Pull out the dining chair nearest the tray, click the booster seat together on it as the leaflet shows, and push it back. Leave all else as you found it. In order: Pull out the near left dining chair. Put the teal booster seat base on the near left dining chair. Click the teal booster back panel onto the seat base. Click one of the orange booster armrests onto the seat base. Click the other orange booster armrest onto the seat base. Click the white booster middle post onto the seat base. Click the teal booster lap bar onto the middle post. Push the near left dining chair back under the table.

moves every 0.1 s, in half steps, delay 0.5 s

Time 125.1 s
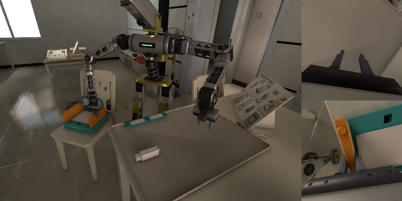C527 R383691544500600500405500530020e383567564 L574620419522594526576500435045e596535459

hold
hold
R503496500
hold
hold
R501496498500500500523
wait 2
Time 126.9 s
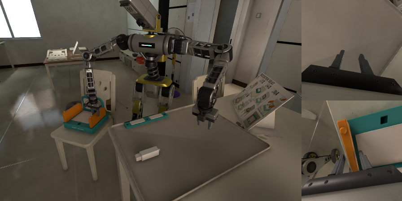C527 R383684544500600500404500529043e381563567 L573619419522594525576500435045e595535459

R526406462497502488500 L476502491496504505500
R532412451494502485504 L473500489496504505500
R538414446495502483500 L474500487496504505500
R539414444495502483504 L474502487495504506500
R538414443494502482500 L473502489495504506500
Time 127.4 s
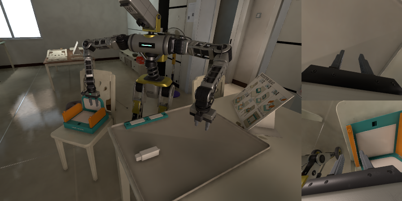C527 R385658542501600498405502530051e378545582 L569620417519596522574501433045e594535458

R538414443494502482500 L473500489495504503500
R538416443494500482500 L472500487495504503500
R538416443493500484500e498498496 L472500487495504506500e488494493
R538414443494502485500 L473500489495504506500
R538414443495502483500 L474500487495504506500
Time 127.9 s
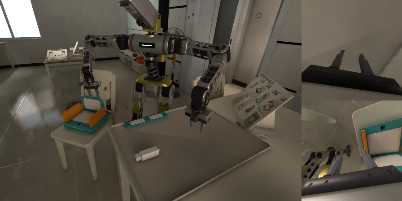C527 R394633528515599494406516531059e380537589 L561620414515597518571502430045e591535457

R538414443494502482500 L473502486495504506500
R538414443494502482500 L472502487496504505500
R537414445495502483500 L473500489496504505500
R534414445495502483500 L473500489493504505500
R529410449494502485500e491490460 L473500489493504505500e498500496
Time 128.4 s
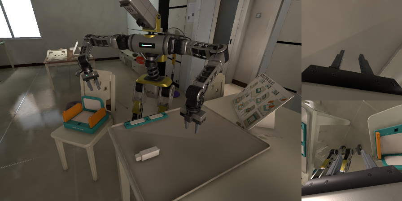C527 R404610513529595487410531531059e380536589 L554620410511599513569502427045e588535455

R522406453494500485500e491486460 L473500489496504505500e488500493
R514404457494500485500e493488464 L474502487496504505500
R507402462494502485500e498486465 L474502487495504503500
R502398466496502486500e497480462 L476500491495504503500
R501398467496500486500 L479500491496504505500
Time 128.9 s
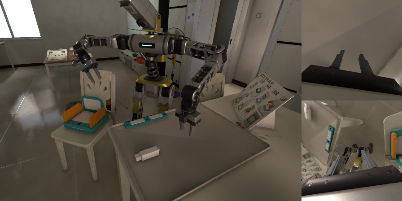C527 R414586498543588482417547531059e377537579 L546620407507599508566501425045e585536453

R501398467496502486500 L482500491496504505500
R501398467496502486500 L483500492
R501398467496500486500 L485500493497502503500
R501402467494500488500 L487500494497502503500
R500416472496502489500e507468459 L488500496497502503500
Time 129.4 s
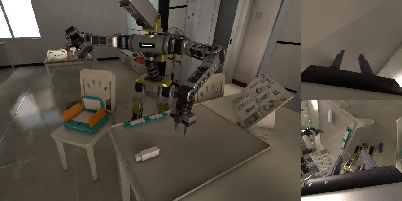C527 R416558487554581478424558529059e376532569 L540620404503600503563501422045e582536452

R501436480498502490500 L491500495
R500460487 L494500498
hold
hold
hold
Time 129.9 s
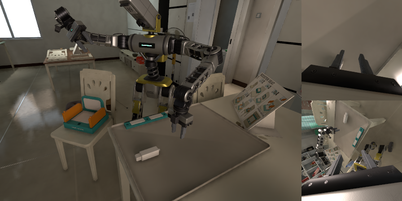C527 R416531478563573474432568527059e376526556 L535620402500600501561501421045e580537451

hold
hold
R500502500
hold
R498502499
hold
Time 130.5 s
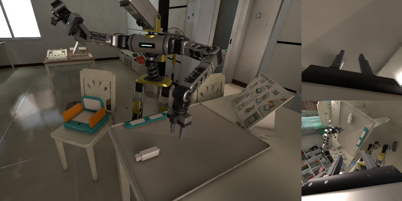C527 R416524476565571473435571527059e377523552 L534620402500600500561501420045e579537451

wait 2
B501500498
B502500496
R500500500 B503500494
B503500491
B504500489
B505500487
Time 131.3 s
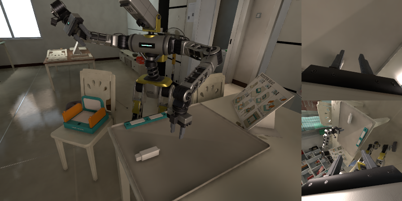C527 R416524476565571473435571527059e377523552 L534620401500600500561501420045e579537451

B506500486
B507500485
hold
hold
hold
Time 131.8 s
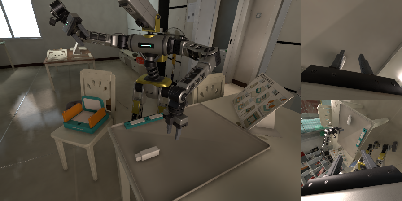C527 R413524477564571471436571529059e376523554 L529620399500600500558501419045e575537447

hold
hold
hold
hold
hold
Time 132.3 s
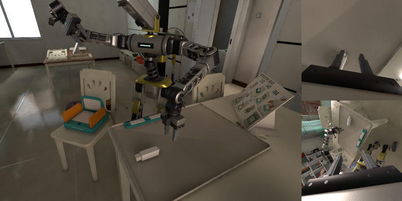C527 R412524477564571470436571530059e376523556 L526620398500600500557501418045e573537445

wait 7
L484486495500502500500
L465472490500506500500
L449458482500510500500
L437450478500510500500
L429444478500510500500
L429444478500512500500
L432446478498512499500
L435448480498510499500
L447458484500508500500
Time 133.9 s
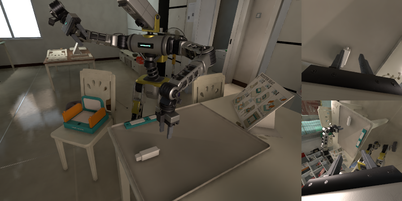C527 R412524477564571470436571530059e376523556 L518613395500600501553501415045e568535443

L464472488500506500500
L482486494
hold
hold
hold
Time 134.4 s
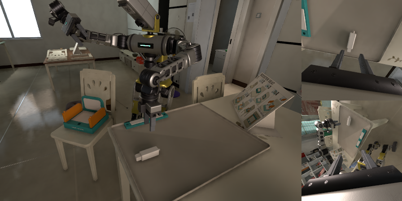C527 R412524477564571470436571530059e376523556 L499599389500600500544500410045e550532441

R500504500 L500504500
R500516500e500516500 L500516500e500510500
R500532500e500532500 L500532500e500526500
R498544499e499542502 L498544499e499540502
R500544500e500538503 L498546499e500540500
R500542500e500540503 L500544500e500540500
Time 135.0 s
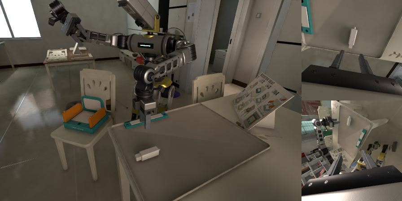C527 R412524477564571470436571530059e376523556 L496596388500600500542500409045e543531442

R500540500e500542500 L500540500e503540500
R500536500e500536500 L500536500e503536500
R500532500e500532500 L500532500e502530501
R500530500e501530498 L500530500e502530501
R500534500e501534498 L500534500e502534501
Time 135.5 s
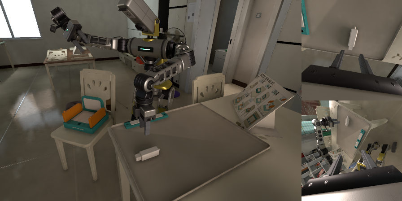C527 R412533477564571470436571530059e376531556 L496605388500600500542500409045e543539442

R500534500e501538498 L500534500500502500500e503538500
R500526500e501534496 L500524500e503532500
L500510500
hold
hold
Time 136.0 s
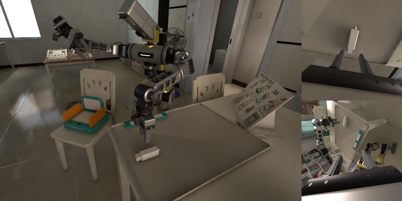C527 R412543477564571470436571530059e376541556 L496615388500600500542500409045e543549442

hold
hold
L502524501500496500500
L500548503500494500500
L500560503500496500500
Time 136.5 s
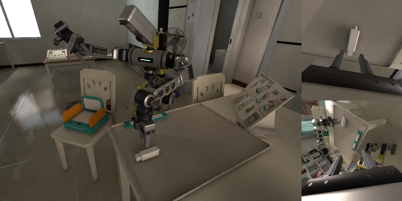C527 R412548477564571470436571530059e376547555 L496620388500600500541500409045e543555442

L500558500500496500500
L500556500
L500550500
L500538500
L500524500
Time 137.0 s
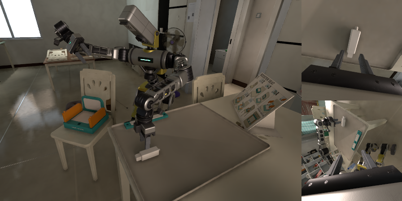C527 R412548477564571470436571530059e376547556 L496625388500600500544500410045e543557441

hold
L500502500
L500500500500500500460
L500500500500500500460
L500500500500500500460
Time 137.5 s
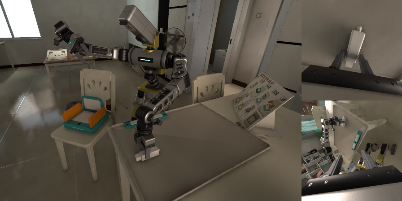C527 R412548477564571470436571530059e376547556 L496639389500600500545500411045e541566442

L500500500500500500490
L500500500500500500490
L500500500500500500490
hold
hold
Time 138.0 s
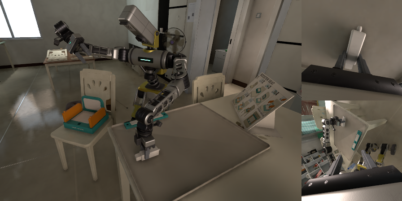C527 R412548477564571470436571530059e376547556 L496640389500600500545500411033e540566442

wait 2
R501502498 L500480500
R504506498 L500456500e508466496
R507508498 L500434500
R507508498 L498422503502498501500
R507508498 L488416516504486505500
R508510496 L477418535507470508500
R510512497 L467438552512456511500
R511512495 L458462561515448513500e525472503
R509512494 L456474564515442513500
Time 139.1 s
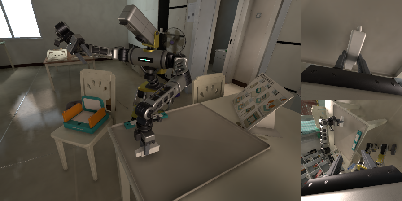C527 R413549477564571470436571530059e376547556 L496632389500600500545500411033e542560442

R511514495 L454474566517442515500
R514516495 L456474567519442514500
R513516492 L456474567523444512500
R513516492 L454474566525444510500
R514516495 L454474566525444510500e510484503
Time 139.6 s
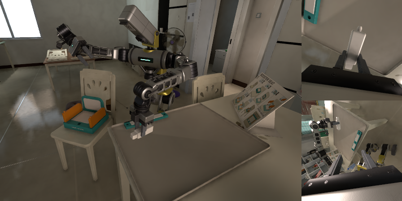C527 R415552476564571470436571530059e376548555 L489614399491599506570511429033e549550442

R514516495 L454474566526444509500
R514516495 L456472567529446508500
R512514494 L456472567531448508500
R511512495 L456472564532448506500
R511512495 L454472566535448506500e498484503
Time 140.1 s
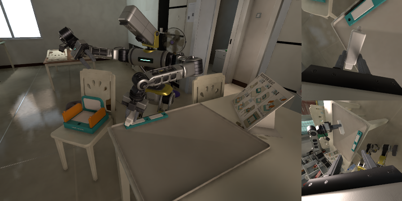C527 R418556474564571470436571530059e376550555 L476607417474595514593529479033e555547442

R508512496 L454472566535450506500
R508510496e500494503 L456472564536452504500
R507508498e500492503 L457472565540454502500
R507506498 L457472565542454503500
R505506496 L458474561539458504500
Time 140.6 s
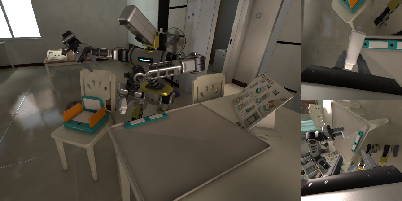C527 R422560473564571470436571530059e376551554 L464599435458588522587533535033e556544443

R504506498500502500500 L467480548532466501500
R504506498 L477484535524476500500
L489490519513488502500
L496498505504496501500
hold
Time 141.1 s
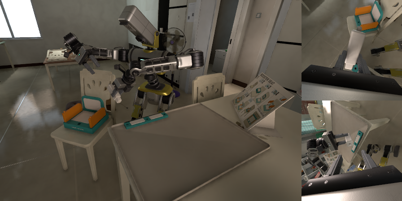C527 R424563472564571470436571530059e376551554 L452592453443577529560515579033e554539444

hold
hold
hold
hold
R500498500
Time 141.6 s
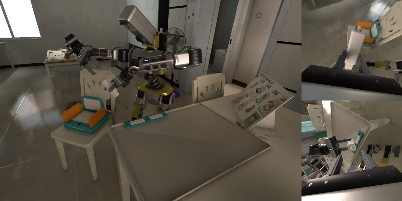C527 R425564471564571469436571531059e376551554 L446588461436571531543500590033e552537444

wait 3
R514514495
R528530488
R537542483
R540544479
R539542481
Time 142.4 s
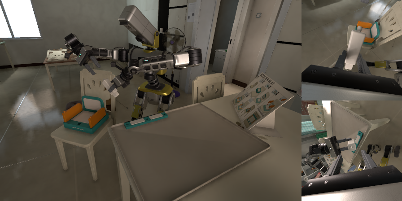C527 R425564471564571469436571531059e376551554 L446588461436571531543500590033e552537444

R535536483500500497500
R531534485
R531534485
R529530487
R525526489
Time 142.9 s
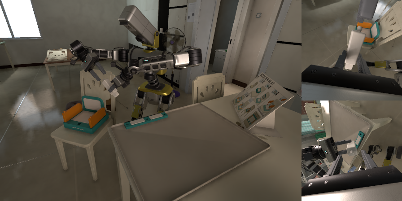C527 R433573467564571470436571531059e376553551 L446588461436571531543500590033e552537444

R513516492
hold
hold
R499500502500500500460
R499500502500500500460
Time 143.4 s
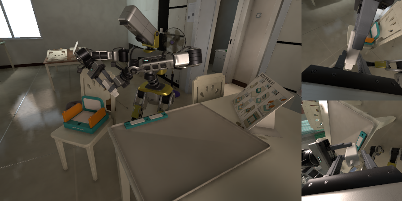C527 R442582464565570470437571530059e377557545 L446588461436571531543500590033e552537444

R500500500500500500460
R503498500500500500467
hold
hold
L499502502500500500519
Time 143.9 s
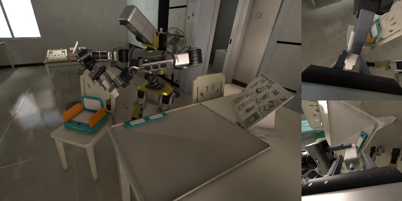C527 R443583463565570469437571530041e377557544 L446588461436571531543500590033e552537444

hold
L500500500
hold
R496502502 L501496498
R484516508 L513486492
R469532515500502500500e492508531 L528470486
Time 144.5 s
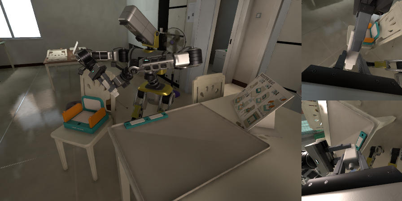C527 R443583463564570470437571531033e377557544 L446588461436570531544500590045e553537444

R457544525506506502500e489506542 L541454481498500499500
R448546537512512504500 L554448477494504498509
R437550546518520506500 L564460473482514497500e553482516
R428554554524524508500 L570476472468524496510
R425558559527526507500 L570490475459528495500
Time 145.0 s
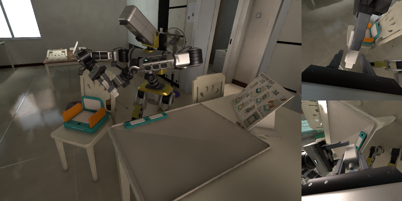C527 R442584464564570470437571531033e377558545 L447587460436571531543500590052e554537445

R425558559529526508500 L568498475458530494509
R426556557529526508500 L565500476456532493500
R426556557526528509500 L564500477457532491500
R425556559523528509500 L564500477460534491500
R425556559523528509500 L565500478461534489500e537496520
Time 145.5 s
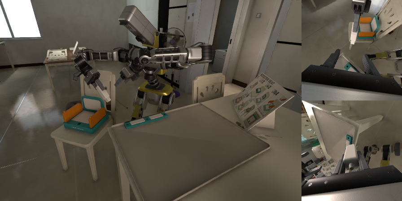C527 R426598474557576470440564548033e375560560 L463576454440576527552511585070e567533448

R423556558523530509500 L567500477462534487500e535494520
R425556559522532511500 L565500476462536484500
R425554559521532513500 L565500476463536483500
R425554559519530511500 L564498477466536482500
R425556559519530511500 L565498476467536481500
